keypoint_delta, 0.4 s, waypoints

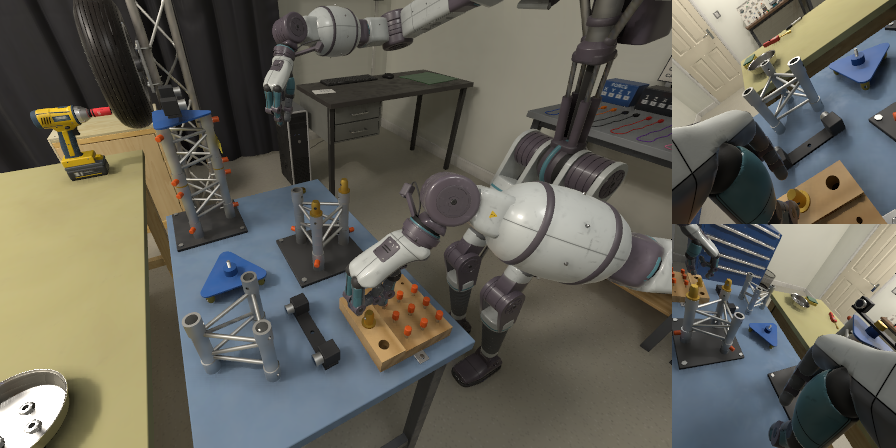R -167 308 974, 0 100 0, -41 0 -91, 11, tips 21 36 154, 23 80 154, 9 54 93. L 64 485 393, 0 100 0, 90 0 44, 16, tips 21 -32 153, 23 -84 155, 8 -54 93. Base. Camera 1283, 0 60 80, 100 1 0

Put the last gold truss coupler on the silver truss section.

R500500500498501497502501505t500500500i500500500m500500500 L500532499496500498505500501t500500500i500500500m500500500
